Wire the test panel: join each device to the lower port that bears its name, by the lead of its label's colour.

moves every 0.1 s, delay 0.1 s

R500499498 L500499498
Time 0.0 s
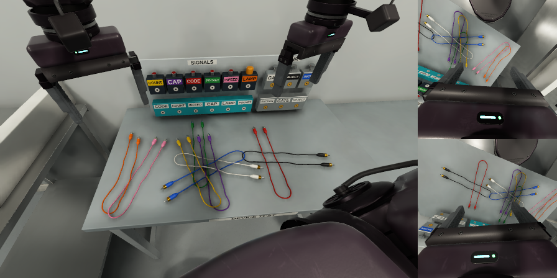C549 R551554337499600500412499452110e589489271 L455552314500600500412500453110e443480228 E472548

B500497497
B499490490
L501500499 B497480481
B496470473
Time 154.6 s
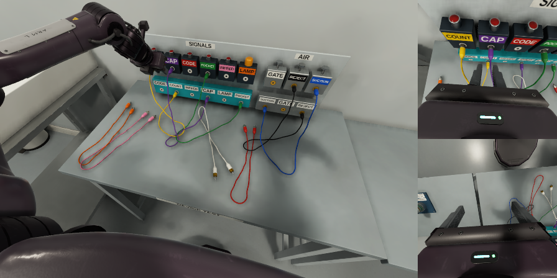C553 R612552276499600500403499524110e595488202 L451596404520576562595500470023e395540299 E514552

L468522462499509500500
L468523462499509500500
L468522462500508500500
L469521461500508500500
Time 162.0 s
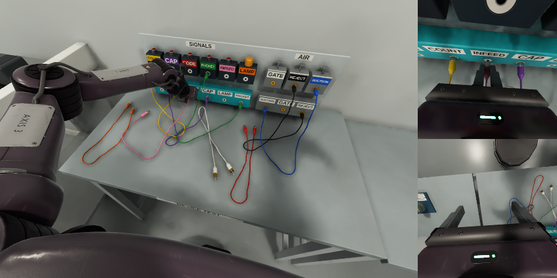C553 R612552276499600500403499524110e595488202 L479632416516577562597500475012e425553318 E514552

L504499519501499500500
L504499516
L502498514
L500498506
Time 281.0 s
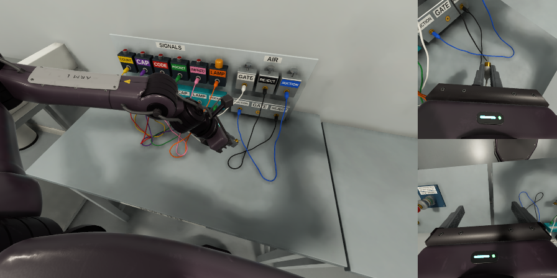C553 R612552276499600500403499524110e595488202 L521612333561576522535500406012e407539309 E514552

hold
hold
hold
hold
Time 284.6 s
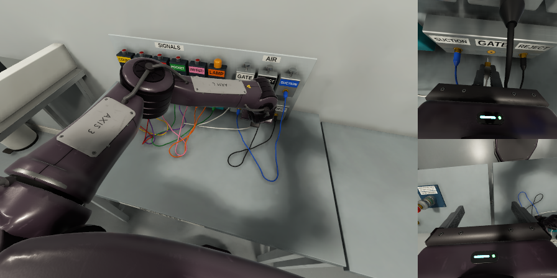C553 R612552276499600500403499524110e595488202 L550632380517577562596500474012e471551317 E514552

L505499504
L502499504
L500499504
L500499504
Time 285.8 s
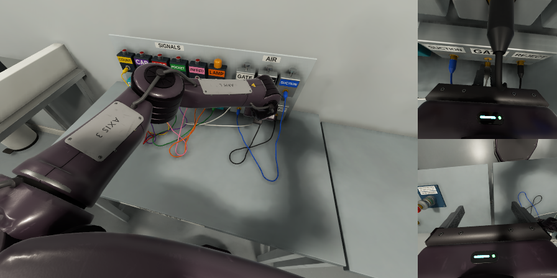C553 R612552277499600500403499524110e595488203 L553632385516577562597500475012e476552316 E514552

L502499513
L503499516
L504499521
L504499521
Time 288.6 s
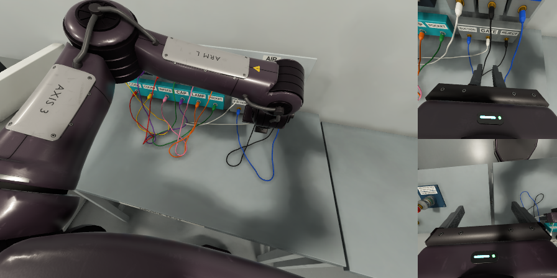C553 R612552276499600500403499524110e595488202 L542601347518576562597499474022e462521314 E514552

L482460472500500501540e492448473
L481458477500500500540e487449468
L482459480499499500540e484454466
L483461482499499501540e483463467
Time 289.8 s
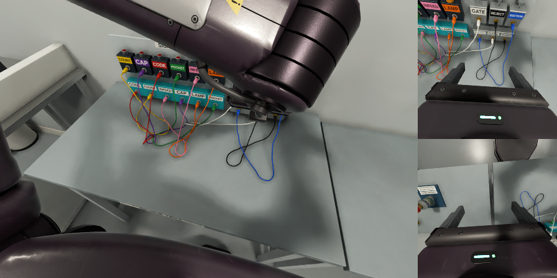C553 R612552277499600500403499524110e595488202 L530572330517576562597500475110e451490292 E514552

L498500499
hold
hold
hold
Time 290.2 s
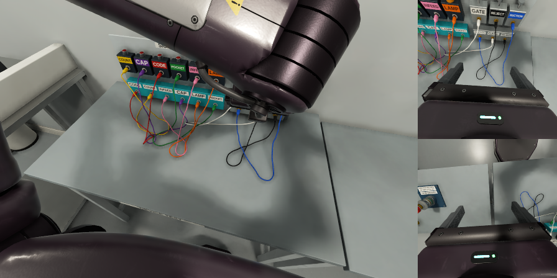C553 R612552277499600500403499524110e595488203 L530572330517576562597500475110e451491292 E514552

hold
hold
hold
hold
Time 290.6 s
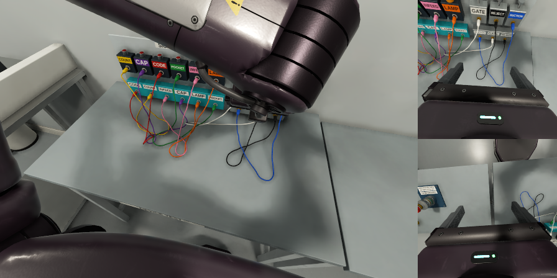C553 R612552277499600500403499524110e595488202 L530572330517576562597500475110e451491292 E514552

hold
hold
hold
hold
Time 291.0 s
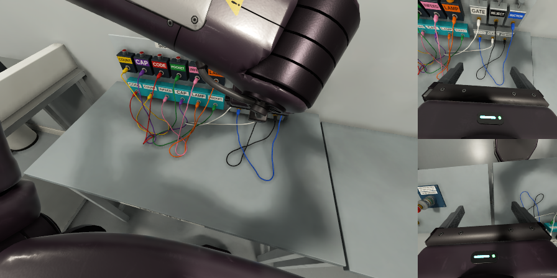C553 R612552277499600500403499524110e595488202 L530572330517576562597500475110e451491292 E514552

done
